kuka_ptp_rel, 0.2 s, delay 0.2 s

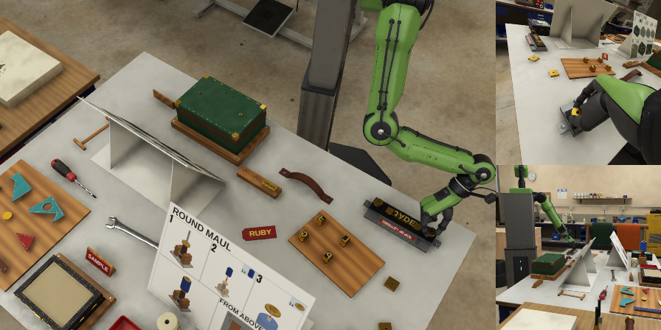R joints -2 32 85 -111 158, 304 -490 868, 13 -31 -94, -93 -37 -1, 7, tips 19 31 124, 20 62 125, 6 45 63, -10 44 55. Torso joints 848. Base. Camera 14 -1294 2150, -18 56 -81, 96 29 -1

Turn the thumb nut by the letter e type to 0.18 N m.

PTP_REL {A1 0.20, A2 0.06, A3 -0.57, A4 0.36, A5 -0.19}
GRIP(10.9)
SET_thumb({thumb_x 0.9, thumb_y -5.7, thumb_z 0.8})
SET_index({index_x 0.9, index_y 5.7, index_z 1.1})
